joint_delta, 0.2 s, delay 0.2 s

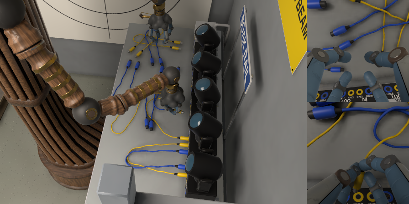R joints 36 35 -84 82 32 -83 1, 651 -90 78, 9 0 -100, 72 69 6, 11, tips 0 -2 180, 16 0 175, 2 28 179, -13 0 183. L joints 87 39 -105 109 37 -91 -29, 545 352 159, 9 -2 -100, -58 82 -7, 43, tips 0 32 179, 31 0 178, 0 -31 178, -31 0 179. Torso joints 655. Base. Camera 632 -955 1391, -5 57 -82, 99 12 2

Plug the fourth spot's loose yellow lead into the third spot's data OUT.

R487506506476506515484489t500509495i497500499m498488495r520500489 L501500499501499500500499t500500500i500500500m500500500r499500500 B500500500
